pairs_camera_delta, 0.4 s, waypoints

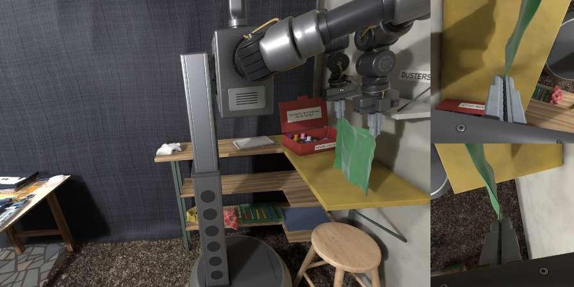R 510 -40 709, 24 91 34, 97 -23 -8, 2. L 510 -116 906, 25 91 35, -97 23 8, 2. Base. Camera 548, -8 -93 -36

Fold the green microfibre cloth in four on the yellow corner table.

R: position x=-46 y=+11 z=+4 rotation rx=+0.0 ry=-1.4 rz=+2.7 grip=-1 | L: position x=-46 y=+12 z=+2 rotation rx=+0.2 ry=-0.9 rz=+2.5 grip=-2 | base forward=+0 left=+0 turn_left=+0.0
